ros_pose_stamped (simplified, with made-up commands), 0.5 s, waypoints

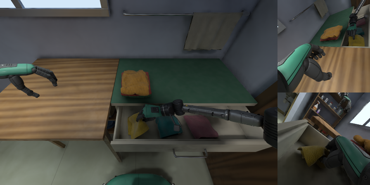R 431 -8 712, 0 52 -85, -1 85 52, 0, tips 15 39 123, 16 61 125, 7 45 63, -10 43 56, -22 42 51. L 445 375 962, 0 -26 -97, -65 74 -20, 60, tips 15 -9 125, 21 -84 125, 4 -84 125, -13 -84 121, -28 -87 109. Base. Head 0 41. Camera 141 0 1286, 66 0 -75, 0 -100 0
right_pose: {position: {x: 0.4306, y: -0.0084, z: 0.7122}, orientation: {x: 0.003, y: -0.963, z: -0.270, w: 0.001}}
right_gripper: {position: 0.0000}
right_thumb: {thumb_x: 0.0153, thumb_y: 0.0387, thumb_z: 0.1229}
right_index: {index_x: 0.0156, index_y: 0.0606, index_z: 0.1247}
right_middle: {middle_x: 0.0066, middle_y: 0.0452, middle_z: 0.0626}
right_ring: {ring_x: -0.0100, ring_y: 0.0432, ring_z: 0.0557}
right_little: {little_x: -0.0218, little_y: 0.0418, little_z: 0.0510}
left_pose: {position: {x: 0.4450, y: 0.3755, z: 0.9615}, orientation: {x: 0.343, y: -0.930, z: 0.121, w: 0.043}}
left_gripper: {position: 0.0596}
left_thumb: {thumb_x: 0.0151, thumb_y: -0.0094, thumb_z: 0.1246}
left_index: {index_x: 0.0209, index_y: -0.0838, index_z: 0.1250}
left_middle: {middle_x: 0.0039, middle_y: -0.0843, middle_z: 0.1252}
left_ring: {ring_x: -0.0128, ring_y: -0.0843, ring_z: 0.1213}
left_little: {little_x: -0.0279, little_y: -0.0868, little_z: 0.1094}
base: {forward: 0.0000, left: 0.0000, turn_left: 0.000}
head: {pan: -0.001, tilt: 0.720}

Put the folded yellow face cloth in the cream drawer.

right_pose: {position: {x: 0.4298, y: -0.0188, z: 0.7032}, orientation: {x: 0.003, y: -0.963, z: -0.269, w: 0.001}}
right_thumb: {thumb_x: 0.0197, thumb_y: 0.0696, thumb_z: 0.1069}
right_index: {index_x: 0.0223, index_y: 0.0279, index_z: 0.1078}
right_middle: {middle_x: 0.0065, middle_y: 0.0444, middle_z: 0.0633}
right_ring: {ring_x: -0.0103, ring_y: 0.0428, ring_z: 0.0556}
right_little: {little_x: -0.0212, little_y: 0.0410, little_z: 0.0512}
left_pose: {position: {x: 0.4451, y: 0.3754, z: 0.9618}, orientation: {x: 0.337, y: -0.932, z: 0.126, w: 0.040}}
left_gripper: {position: 0.0593}
left_thumb: {thumb_x: 0.0145, thumb_y: -0.0109, thumb_z: 0.1246}
left_index: {index_x: 0.0209, index_y: -0.0826, index_z: 0.1250}
left_middle: {middle_x: 0.0039, middle_y: -0.0839, middle_z: 0.1252}
left_ring: {ring_x: -0.0127, ring_y: -0.0831, ring_z: 0.1213}
left_little: {little_x: -0.0276, little_y: -0.0863, little_z: 0.1094}
base: {forward: 0.0000, left: -0.0002, turn_left: 0.000}
head: {pan: -0.014, tilt: 0.728}
